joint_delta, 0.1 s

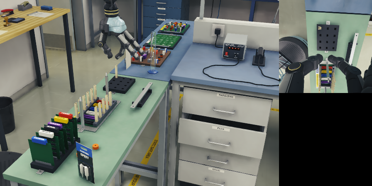R joints -8 32 -19 111 15 39 21, 666 -80 920, 1 -1 -100, 76 -65 1, 13, tips 0 -19 176, 30 125 157, 0 17 178, -30 123 159. Torso joints 485. Camera 258 -1472 1470, 32 83 -46, 93 -36 0

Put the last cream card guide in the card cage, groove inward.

R465523509476507502540501t500500500i500499501m500500500r500502498
